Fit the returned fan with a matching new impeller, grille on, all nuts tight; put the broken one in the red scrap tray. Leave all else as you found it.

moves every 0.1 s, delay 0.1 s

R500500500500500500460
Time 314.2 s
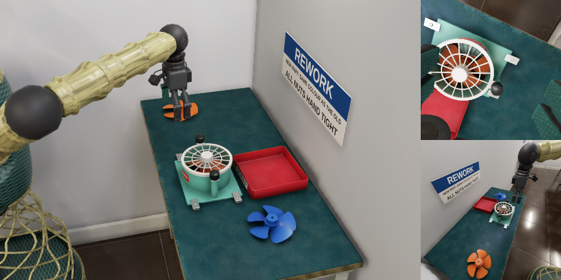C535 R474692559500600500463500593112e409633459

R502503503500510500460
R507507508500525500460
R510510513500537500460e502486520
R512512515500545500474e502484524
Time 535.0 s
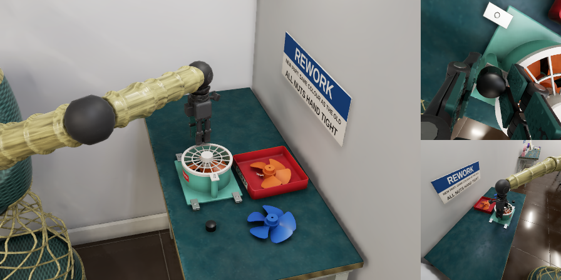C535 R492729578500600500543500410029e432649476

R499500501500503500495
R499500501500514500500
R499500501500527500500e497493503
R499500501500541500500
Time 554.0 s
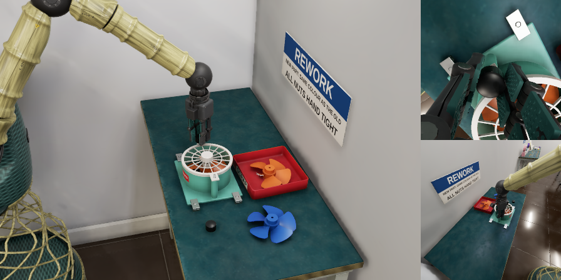C535 R492730577501600500577500436028e395604562

hold
hold
hold
R499499504500500500511
hold
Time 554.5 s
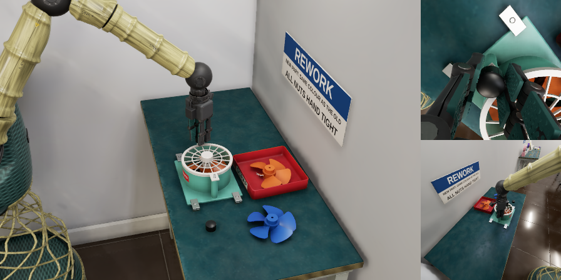C535 R492730577501600500571500429028e394604565

hold
hold
R500500499500497500500
R500500500500486500500
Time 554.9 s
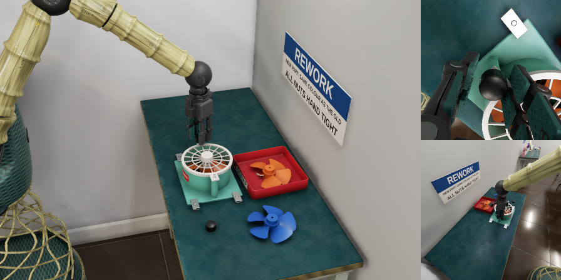C535 R492730579501600500571500429039e394604566

R500500500500472500500
R500500499500459500500
R500500499500449500500e514497456
R500500500500444500500
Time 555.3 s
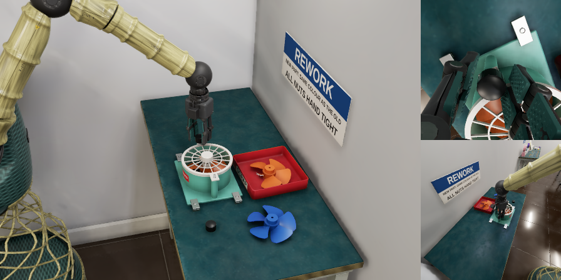C535 R492730578501600500592499460039e396603557

R500500500500445500500e516502452
R499499500499444500500
R500499500500444500500
R500500500500444501500e518510453
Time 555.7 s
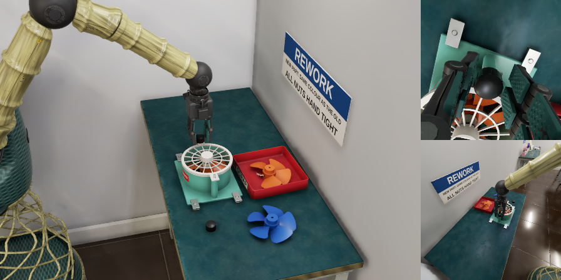C535 R492730578501600500591499541039e402604538

R500501500500443501500
R500500499500443500500e518515456
R500499500500445500500
R499499500500445500500e517519460
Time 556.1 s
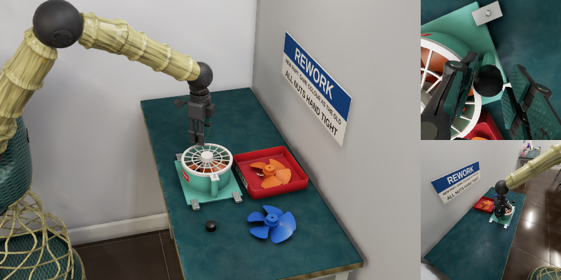C535 R492730578500600500530500595039e410609518

R500501500500444500500
R500501500500444500500
R499500500500444500500e516524468
R499500501500444500500
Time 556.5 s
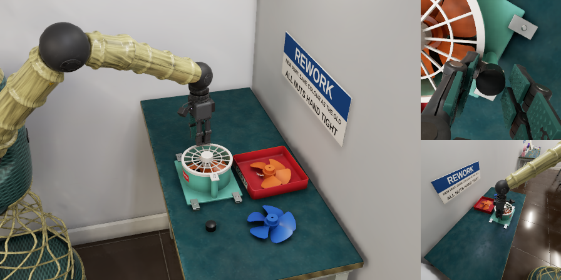C535 R492730578501600500450500586039e417617503

R500500500500445500500e515526472
R500500500500444501500
R500500500500444501500
R500500500500444500500e512524480
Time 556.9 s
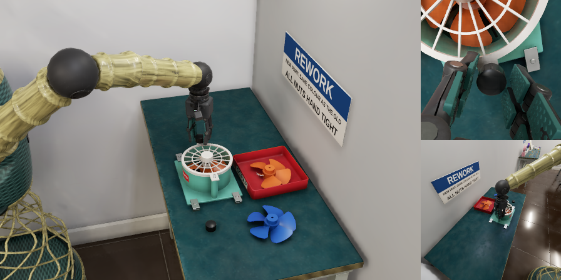C535 R492730578500600500402500520039e423628491

R499500501500444500500
R500500500500444500500
R500500500500444500500e509522485
R499500501500445500500
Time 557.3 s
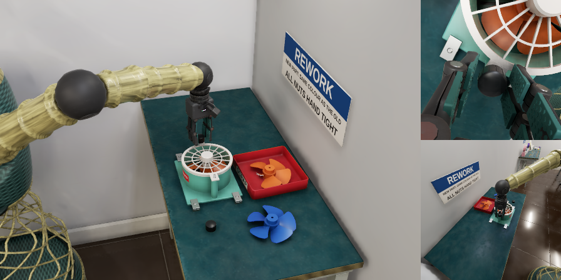C535 R492730578500600500419500441039e427637483

R499500500500446500500
R500500501500447500500e508519490
R499500500500448500500
R500500500500454501500
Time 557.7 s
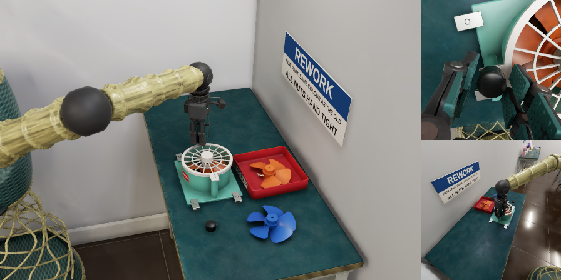C535 R492730578501600500487500401039e431646478

R500499500500462500500e505512495
R499500501500477500500
R499500501500491500500
hold
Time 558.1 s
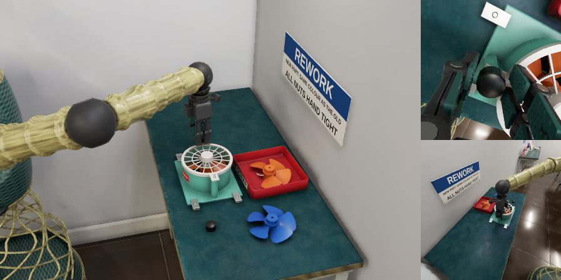C535 R492730578500600500541500409039e433651476

R500500500500500500484
hold
hold
hold
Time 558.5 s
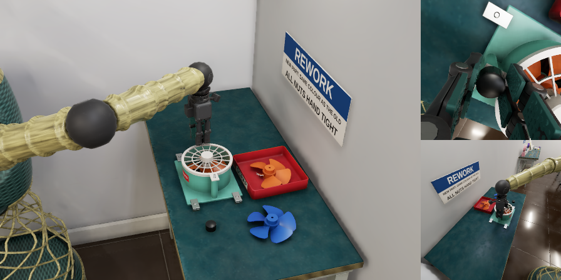C535 R492730578500600500543500410029e433651476

R499499501500501500500
R499499501500511500493
R499499501500525500500
R499499501500538500504e496490505
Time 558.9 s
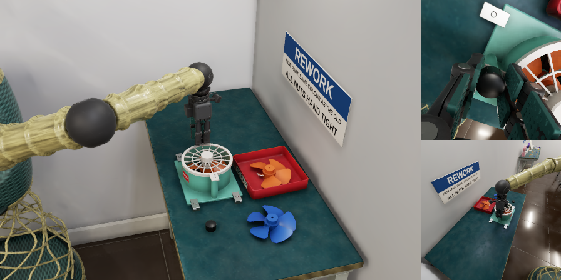C535 R492730578500600500532500405028e433650476

R499499501500547500500
R499499501500553500500
R499499502500554500500e493482510
R499499502500555500500
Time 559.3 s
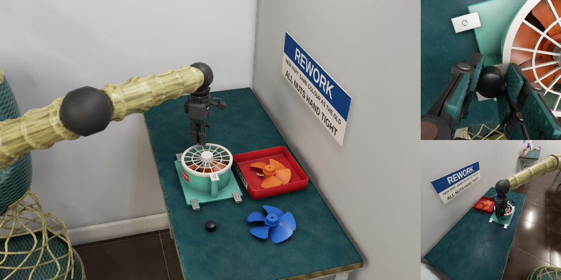C535 R492730578500600500463500407028e430644479

R500499502500556500500e492480513
R500499502500556500500
R500499502500555500500e491479516
R500499502499556500500
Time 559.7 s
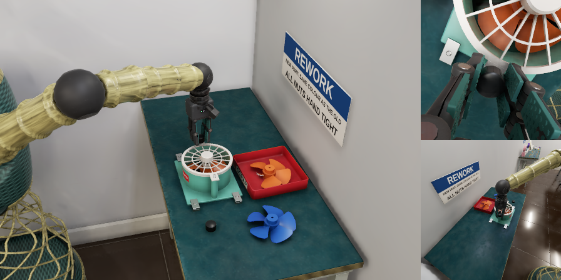C535 R492730578500600501407500464028e427636484

R500499503500557500500e489477521
R500499503500556500500
R501499503500556500500e488477524
R501499503500556500500
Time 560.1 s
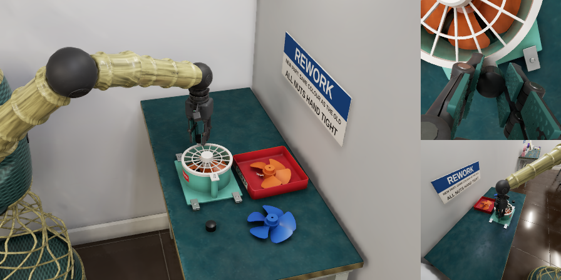C535 R492730578500600500411500545028e422626492

R501499503500557500500e486476530
R501499503500557499500
R500500501500498500500
hold
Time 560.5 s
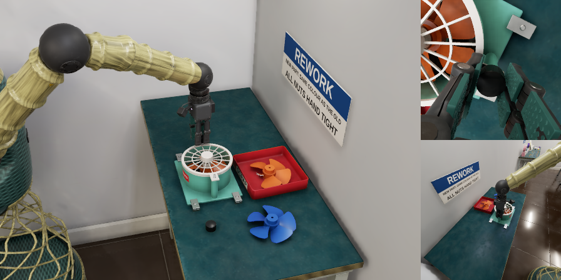C535 R492730578500600500464500593029e416616504

hold
R500500501
hold
hold
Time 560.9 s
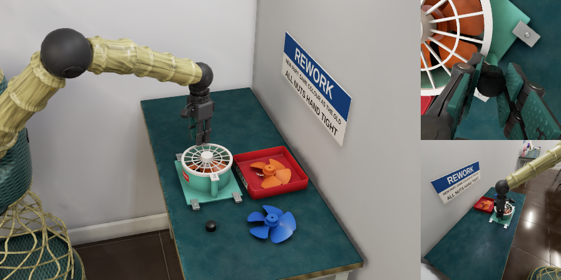C535 R492730578499600500445499584028e418618501

R500500501500503500500
R500500501500513500500e498497505
R500500501500521500500
R500500501500523500500
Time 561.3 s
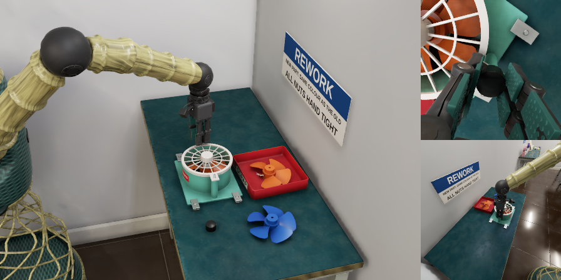C535 R492730578499600500454499589028e417618502

R500500501500517500500
hold
R500500501500505500500
hold
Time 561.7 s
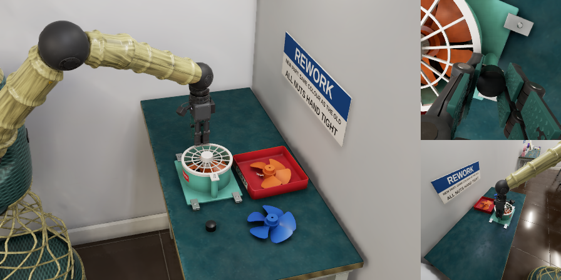C535 R492730578499600501470499595028e416616505

R500500501500503500522
hold
hold
hold
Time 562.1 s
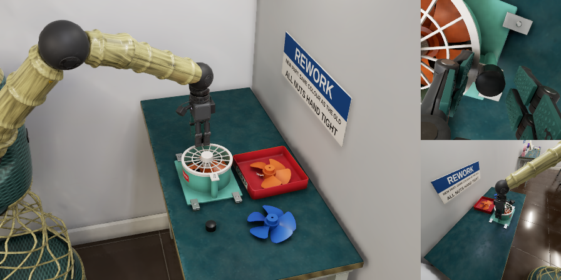C535 R492730578499600501472499596050e415615506

R499499500
R499492500
R500482500499500499500
R501476494499497499500
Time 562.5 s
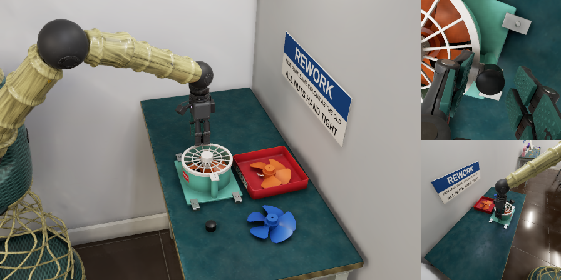C535 R492728578499600501473499596051e415615506

R501476486499494500500e492497482
R504485471500489500500e496505468
R506496457500482500500e498511457
R507503449500477500500e499516451
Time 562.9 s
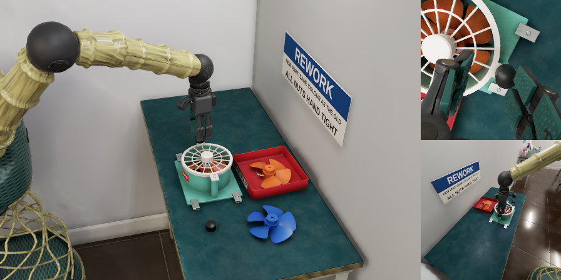C535 R493720569500600500461500592050e411614498

R507504448500475501500e498519451
R507504448500475501500e496520452
R507503448499476500500e494521453
R506504447499476500500
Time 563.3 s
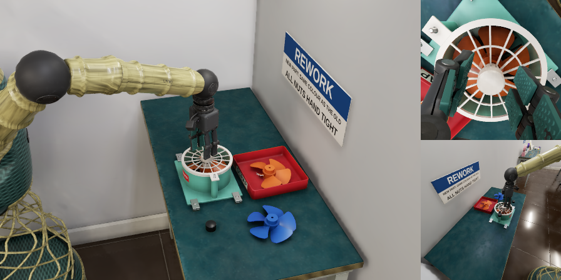C535 R496722547500600500430500572050e410621477

R506504447500475500500
R507505448500475500500
R507508448499475500500e492527460
R506514450499475500500e494530462
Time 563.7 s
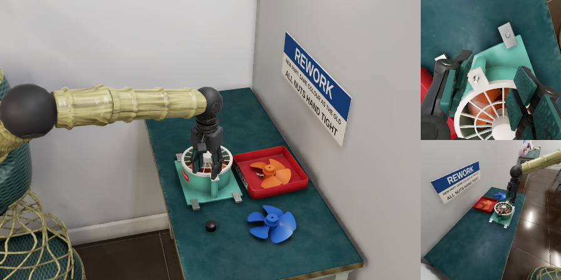C535 R499724524500600501409500541050e406631458

R506522452499476500500e495531466
R506529457499476500500e497531471
R505534462499476500500
R503531471499479500500
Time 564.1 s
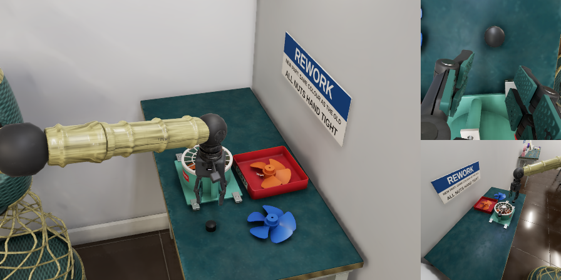C535 R502734504500600500400500506050e404645442

R502524480500485500500
R501513490500492500500
R499504497
hold
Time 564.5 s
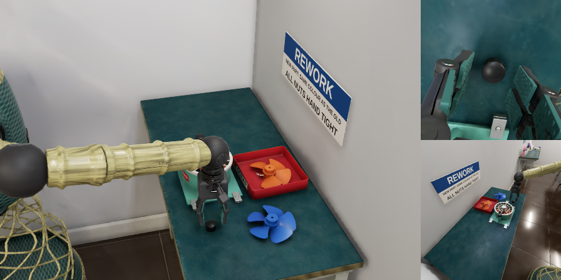C535 R503744496500600501401500487051e404653436

hold
R499504500
R498510500
R498513500
